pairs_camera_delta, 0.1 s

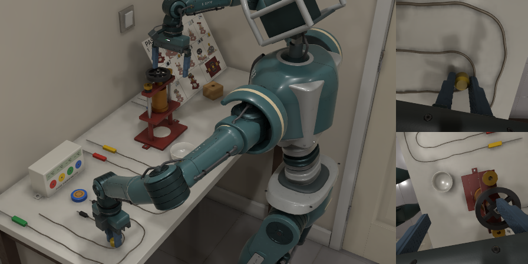R -93 -212 1814, -8 88 46, -86 -30 42, 110. L -244 313 1569, 0 82 58, 74 39 -55, 23. Base. Camera 2021, 0 -82 -57

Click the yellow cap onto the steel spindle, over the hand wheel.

R: position x=+31 y=+36 z=-17 rotation rx=-6.5 ry=-1.0 rz=+4.1 | L: position x=+0 y=+0 z=+0 grip=-10 | base forward=+0 left=+0 turn_left=+0.0
